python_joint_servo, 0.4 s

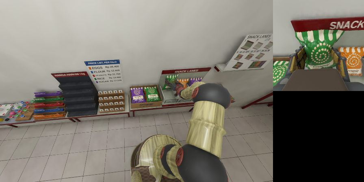R joints 32 -5 73 78 131 40 -152, 688 -248 1077, 92 0 -39, 0 -100 0, 83. Torso joints 305. Base. Head -6 53. Camera 51 181 1789, 60 -6 -80, -10 -100 0
arm.servo_j([0.556, -0.094, 1.275, 1.359, 2.286, 0.703, -2.657])
arm.gripper.move(0.083)
torso.move(0.305)
base.move(0.000, 0.000, 0.000)
head.move(-0.099, 0.921)

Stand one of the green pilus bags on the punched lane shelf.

arm.gripper.move(0.082)
